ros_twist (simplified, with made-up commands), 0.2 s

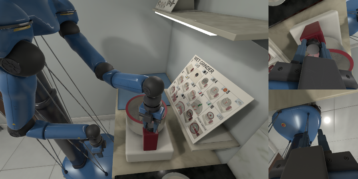R 204 -217 -16, -1 0 -100, 0 -100 0, 26. L 495 -274 283, 0 0 -100, -83 55 0, 37. Base. Camera 409 -620 758, 4 80 -59, 100 -8 -4

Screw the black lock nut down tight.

right_twist: {linear: {x: 0.000, y: 0.000, z: 0.000}, angular: {x: 0.00, y: 0.00, z: 0.00}}
right_gripper: {position: 0.026}
left_twist: {linear: {x: -0.002, y: 0.001, z: 0.000}, angular: {x: -0.02, y: -0.01, z: -2.10}}
left_gripper: {position: 0.000}
cmd_vel: {linear: {x: 0.000, y: 0.000}, angular: {z: 0.00}}
